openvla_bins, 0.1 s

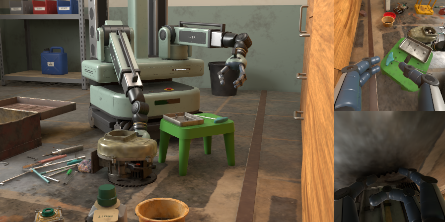R -112 224 1665, 0 95 -30, 93 -11 -35, 20, tips 0 -34 137, 12 28 146, -12 -22 98. L 263 -117 1711, -33 80 -50, -89 -9 45, 40, tips 0 29 145, 12 -28 147, -12 -28 147. Camera 585, 0 -98 -21

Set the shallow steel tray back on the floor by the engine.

128 128 128 128 128 128 39 128 128 128 128 130 128 128 128 128 128 128 128 128 128 128 81 128 128 128 128 128 128 128 128 128
